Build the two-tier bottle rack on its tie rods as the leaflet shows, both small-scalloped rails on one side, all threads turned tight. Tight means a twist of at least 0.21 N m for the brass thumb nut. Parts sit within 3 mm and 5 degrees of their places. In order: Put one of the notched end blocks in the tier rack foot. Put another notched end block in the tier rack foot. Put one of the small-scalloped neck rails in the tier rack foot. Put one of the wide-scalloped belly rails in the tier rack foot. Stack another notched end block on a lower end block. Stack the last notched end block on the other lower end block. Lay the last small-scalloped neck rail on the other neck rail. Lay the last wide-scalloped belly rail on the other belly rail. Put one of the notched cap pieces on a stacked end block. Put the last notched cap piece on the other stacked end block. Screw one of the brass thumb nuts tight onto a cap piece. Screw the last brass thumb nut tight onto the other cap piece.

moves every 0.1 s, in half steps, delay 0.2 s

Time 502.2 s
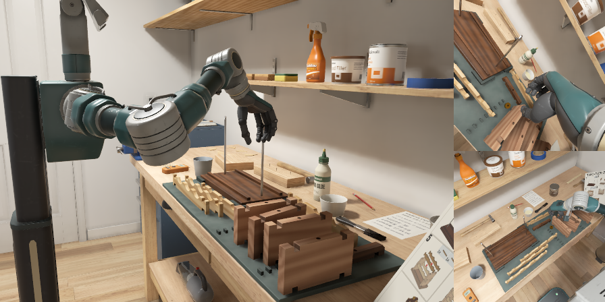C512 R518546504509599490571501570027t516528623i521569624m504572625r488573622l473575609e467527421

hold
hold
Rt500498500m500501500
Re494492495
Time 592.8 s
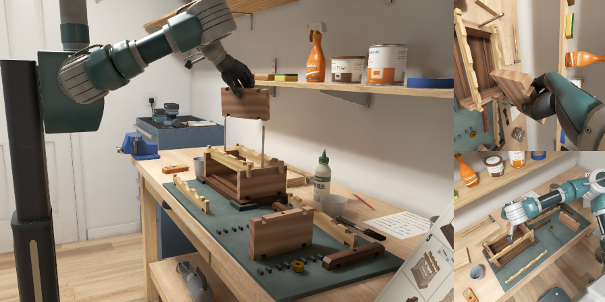C512 R512520567542581460552514584017t515531624i522564625m505562625r488558621l472559609e489469483

R474492569500460500500
R471492569500460500500
R472494567500462500500e501508531
R474492569501462498500e499508530
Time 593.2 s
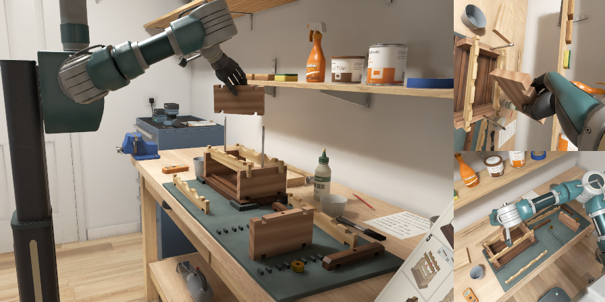C512 R507519582552581474526514595017t515531624i522564625m505562625r488558621l472559609e490471489

R474494569501460498500e501514531
R474496569500460500500e502518532
R475498567502460501500e502520537
R475500567502460501500e500520538
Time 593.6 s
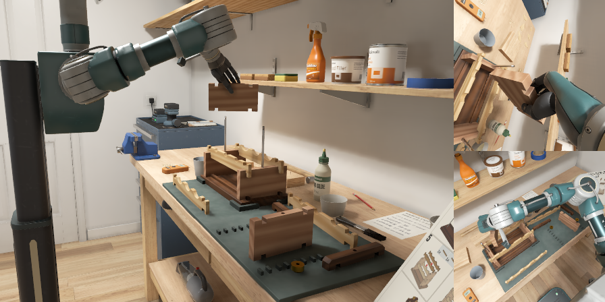C512 R502518597557581490498514599017t515531624i522564625m505562625r488558621l472559609e490473496

R475504567500460500500
R476508565501462498500
R477514561501466498500
R483516545501474498500
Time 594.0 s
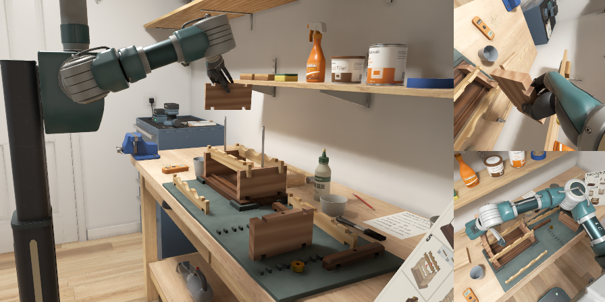C512 R498518612557582507469514594017t515531624i522564625m505562625r488558621l472559609e490477505

R489518524500486500500
R494512508
Rt501524491i498482493
R496500499
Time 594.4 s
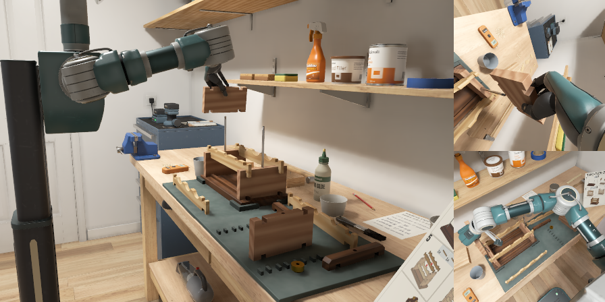C512 R496522620555582515455514588017t515531624i522564625m505562625r488558621l472559609e490482511

hold
hold
hold
R497500500497498498500
R496504502494498495500
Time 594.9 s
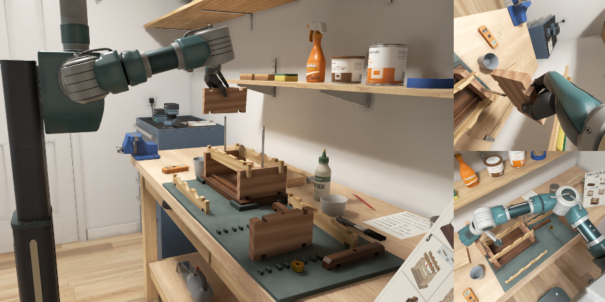C512 R495523620555582516455513588017t515531624i520564625m505562625r488558621l472559609e490483511

R495508503491498493500
R495510503489500491500
R496510502491500493500
R496508499494500495500
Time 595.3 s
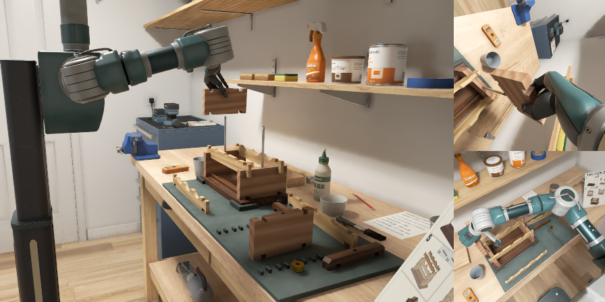C512 R496524621557581513455518587017t515531624i520564625m505562625r488558621l472559609e489482513

R496508499
R497510500
R497510500
R497508500
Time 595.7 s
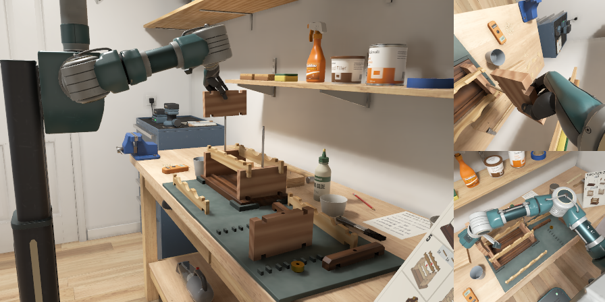C512 R495526621560579509455524586017t515531624i520564625m505562625r488558621l472559609e488482515

R496506499
hold
hold
hold
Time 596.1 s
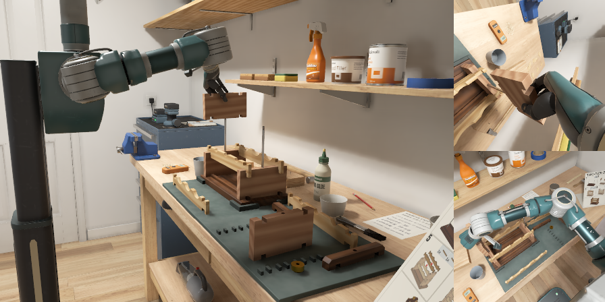C512 R495528621560579509455524586017t515531624i520564625m505562625r488558621l472559609e488483516

R497518500
R497542500e503516502
R497564500499498502500e506528502
R497574500e508536503
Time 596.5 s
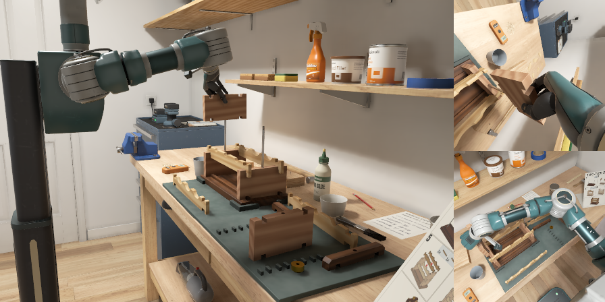C512 R495531621560579509455524586017t515531624i520564625m505562625r488558621l472559609e489484516

R497580500e508542503
R497574500e505538507
R497556500
R497536500
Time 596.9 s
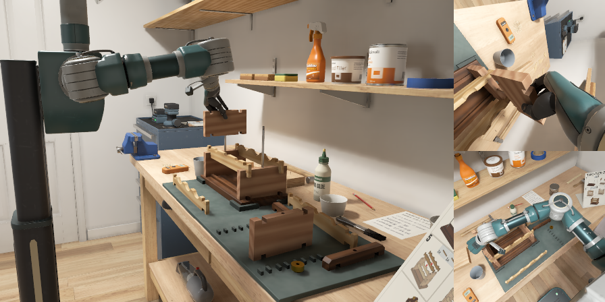C512 R496547621560580509454524586017t515531624i520564625m505562625r488558621l472559609e490490516

R496516499t500524492m499493498
R496504499
hold
hold
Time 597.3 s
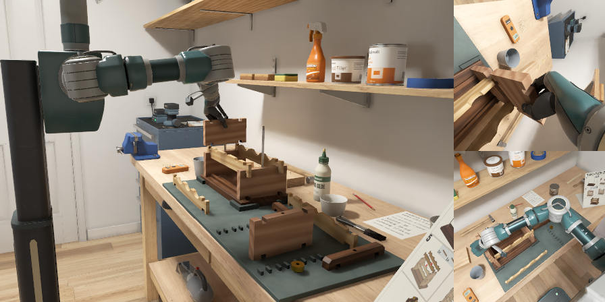C512 R495554621560580509454524586017t515530624i520564625m504561626r488558621l472559609e491495517

hold
R498500499497500500500
R498504499
R497508500
R497510500
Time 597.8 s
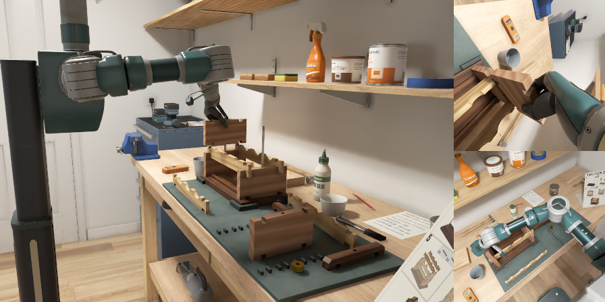C512 R496554620559580508454525585017t515530625i520563625m503561626r488558621l472559609e491495517

R497508500
R497508500
R497508500
R497510500
